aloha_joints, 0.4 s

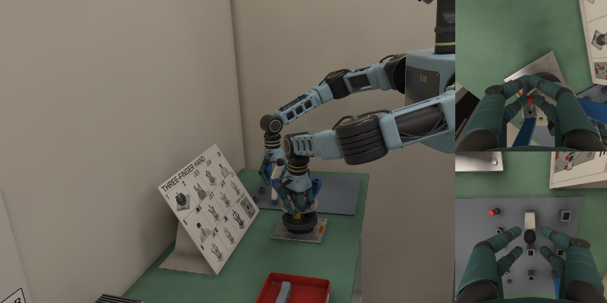R joints 69 63 -91 83 83 -69 42, 488 -385 94, 1 2 -100, 94 -35 0, 28, tips 19 -22 131, 19 22 131, -19 22 131, -19 -22 131. L joints 77 6 -101 79 -101 66 26, 449 -79 116, 5 -16 -99, 64 -76 16, 0, tips 19 3 130, 19 -7 131, -19 -11 131, -19 11 131. Torso joints 843. Base. Camera 585 1074 674, 5 -95 -29, -100 -2 -10
[1.352, 0.102, -1.769, 1.386, -1.764, 1.147, 0.458, 0.00, 0.019, 0.003, 0.130, 0.019, -0.007, 0.131, -0.019, -0.011, 0.131, -0.019, 0.011, 0.131, 1.199, 1.096, -1.582, 1.451, 1.449, -1.198, 0.731, 0.25, 0.019, -0.022, 0.131, 0.019, 0.022, 0.131, -0.019, 0.022, 0.131, -0.019, -0.022, 0.131, 0.843, 0.000, 0.000, 0.000]

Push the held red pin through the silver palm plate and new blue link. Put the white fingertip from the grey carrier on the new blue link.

[1.351, 0.100, -1.771, 1.389, -1.764, 1.147, 0.454, 0.00, 0.019, -0.008, 0.124, 0.019, 0.011, 0.121, -0.019, 0.008, 0.121, -0.019, -0.008, 0.121, 1.185, 1.081, -1.586, 1.436, 1.445, -1.181, 0.732, 0.26, 0.019, -0.022, 0.131, 0.019, 0.023, 0.131, -0.019, 0.023, 0.131, -0.019, -0.022, 0.131, 0.843, 0.000, 0.000, 0.000]
